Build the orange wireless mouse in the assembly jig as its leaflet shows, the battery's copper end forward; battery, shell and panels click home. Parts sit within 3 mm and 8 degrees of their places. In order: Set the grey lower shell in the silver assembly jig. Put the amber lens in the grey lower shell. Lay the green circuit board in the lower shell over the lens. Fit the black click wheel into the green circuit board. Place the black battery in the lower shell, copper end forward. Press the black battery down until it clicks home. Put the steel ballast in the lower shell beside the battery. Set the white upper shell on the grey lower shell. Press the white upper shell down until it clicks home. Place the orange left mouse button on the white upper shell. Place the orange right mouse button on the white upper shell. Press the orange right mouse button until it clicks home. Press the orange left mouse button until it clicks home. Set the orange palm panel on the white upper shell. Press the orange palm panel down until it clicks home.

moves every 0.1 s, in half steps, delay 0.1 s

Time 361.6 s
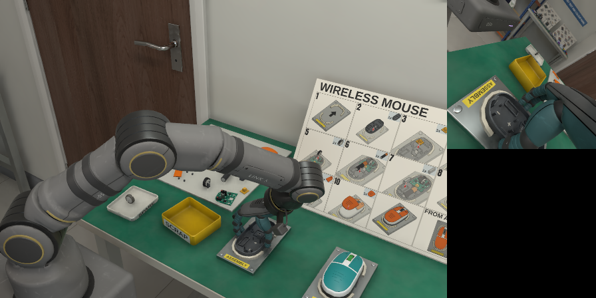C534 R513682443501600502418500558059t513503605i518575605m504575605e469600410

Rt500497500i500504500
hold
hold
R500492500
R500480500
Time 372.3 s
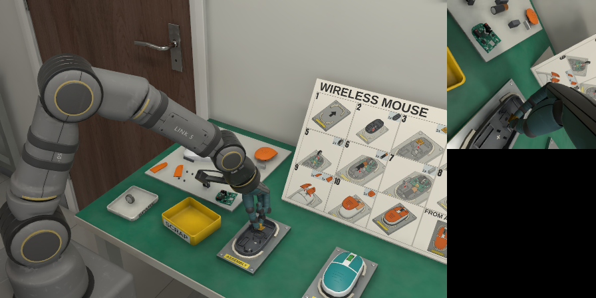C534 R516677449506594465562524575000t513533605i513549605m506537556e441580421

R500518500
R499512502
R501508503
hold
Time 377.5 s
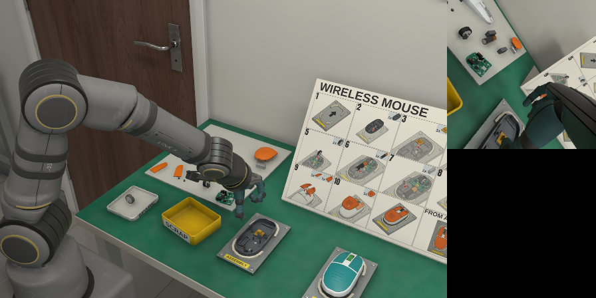C534 R511672457511599491557502582033t513508594i513570593m506537563e438578411

R456506586509480511500t501510498i501490499e516506516
R457506585508480510500t501505499i501495500
R457506585507480512500i501495500
R457506585507480512500
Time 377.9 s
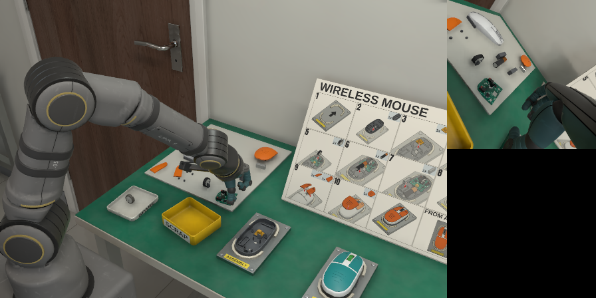C534 R506673468507600495549501587019t514517591i514560591m506537563e440578412

R463506576507482512500t500501500i500498500
R468506565506486509500t500502500
R480504544t500504500
Rt500501500i500498500m500500499
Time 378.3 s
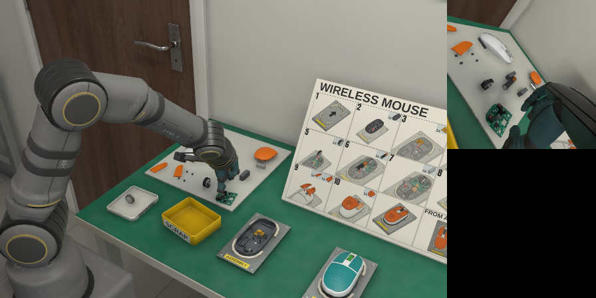C534 R499674480501600499541501591017t514518590i514558591m506537563e443580415

R495500511502498501500t500501500i500500501
Rt500501500i500498500
Ri500501500
hold
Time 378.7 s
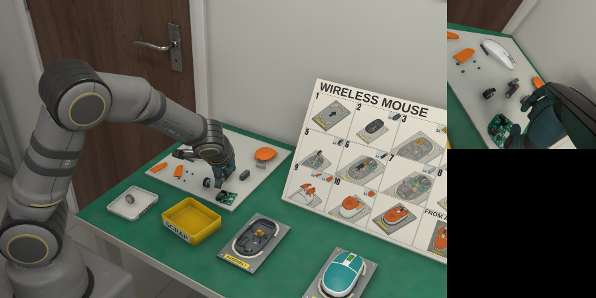C534 R498674483500600500539500592013t514521590i514557592m506537562e444580416

hold
R503518499
R504536498
R504548498
R502548497
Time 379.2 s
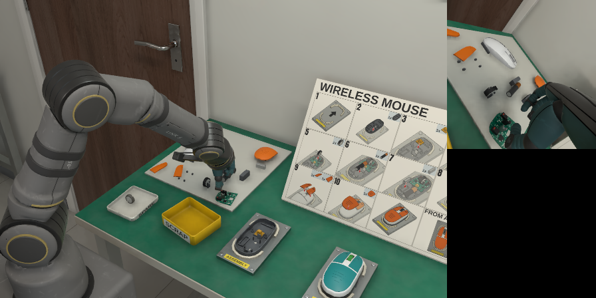C534 R498678483500600500539500592014t514521590i514558592m506537562e447582416

R502542497
R501536498
R500526500
hold
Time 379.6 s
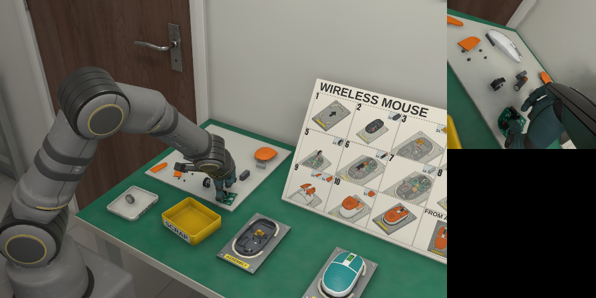C534 R498684483500600500539500592014t514521590i514558592m506537562e451584415

hold
Rt500502500i500497500
Rt501505500i501495500
hold
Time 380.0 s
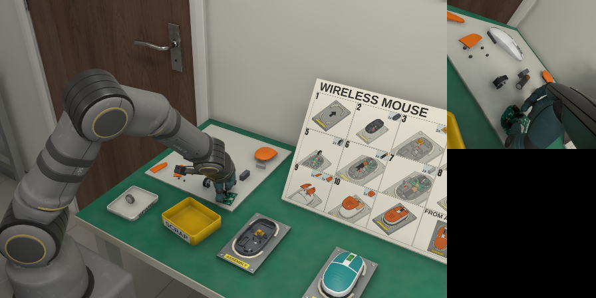C534 R498684483500600500539500592011t514522590i514556592m506537562e452585415

Ri501495500
Ri500495500
Rt500501500i500495500
Rt500502500i500497500
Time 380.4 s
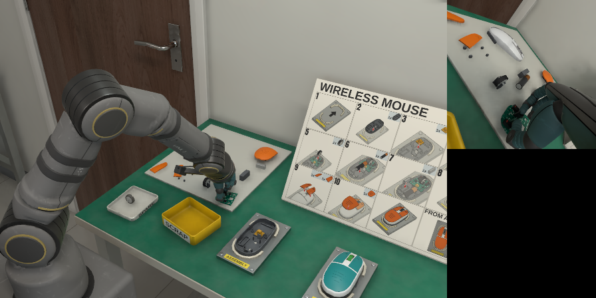C534 R498684483500600500539500592005t515526590i515551592m506537562e452585415

Rt500500499
Rt500502499i501497498m500500498
Rm500500497
Rt500504499i501496498
Rm500500497
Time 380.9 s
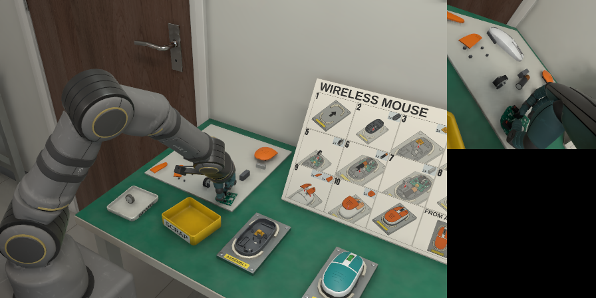C534 R498684483500600500539500592005t515526590i516549591m506537560e452585415

hold
Rm500500497
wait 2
Rm500500498
hold
R503502499
hold
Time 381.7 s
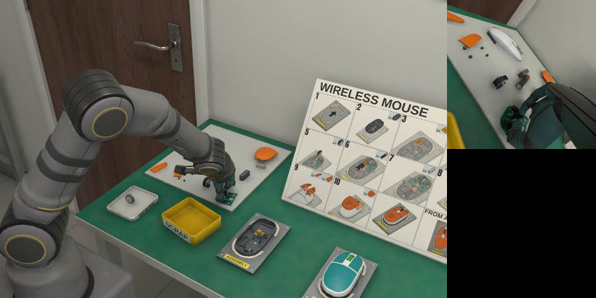C534 R498684483500600500539500592004t515526590i516549592m506537555e452585415

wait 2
R503482499
R501460498
R501438498500502500500
R502428497502508501500
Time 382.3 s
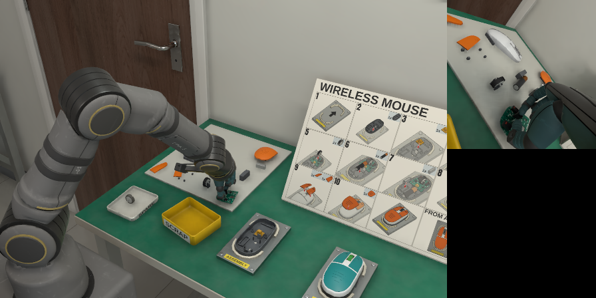C534 R499680482500600500539500592004t515526590i516549592m506537554e449583415

R508438488501520503500
R515454478501536503500
R521474469502550504500
R526488462502562504500
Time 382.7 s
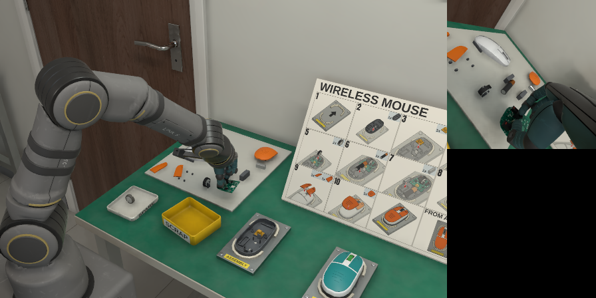C534 R500673481499600500548500587004t515526590i516549592m506537554e443580416

R528496459502566504500
R529498457502570504500
R529498457503570502500
R529498457503570502500
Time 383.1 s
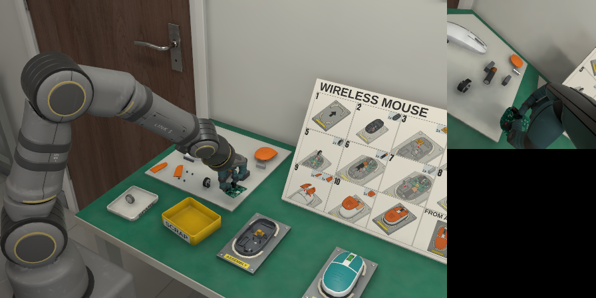C534 R504672474497600502577501563004t515526590i516549592m506537554e436578419

R529498457506572502500
R531498458506572502500
R532500456504572501500
R532498456504572501500t501504498
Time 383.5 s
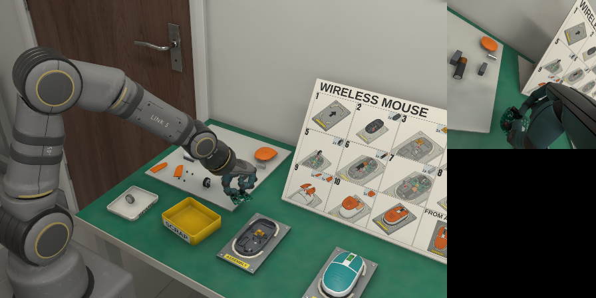C534 R507672468497600505593501536004t515526590i516549592m506537554e432577423

R532496456504572498500
R530496455504572498500
R529496457505572496500
R529496457504572498500
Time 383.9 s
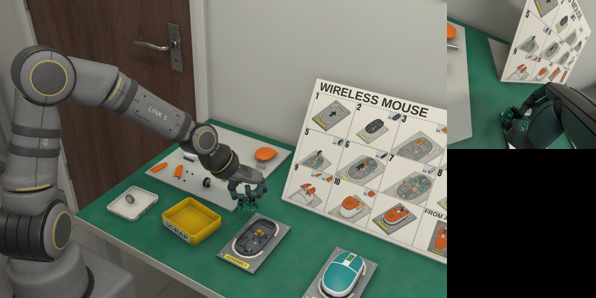C534 R512672462499600508600501501004t515526590i516549592m506537554e427579432

R531496458505572496500
R529498457504570498500
R527500460504566498500
R525504464504560498500
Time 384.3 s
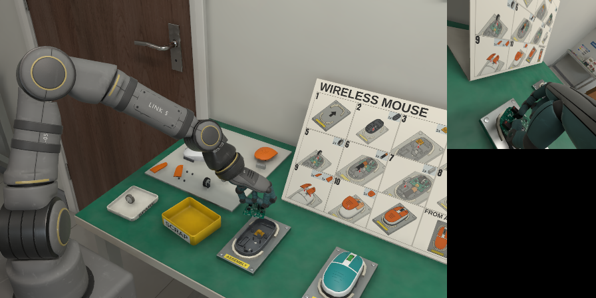C534 R517672455504599510592500461004t515526590i516549592m506537554e424585444

R519514472504548498500
R515524478501536498500
R509524487
hold
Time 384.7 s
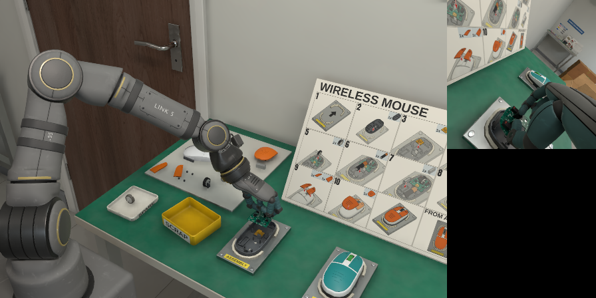C534 R519674451507599510581500442004t515526590i516549592m506537554e425590450

hold
hold
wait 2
R500508500502500497500
R501514498504498493500
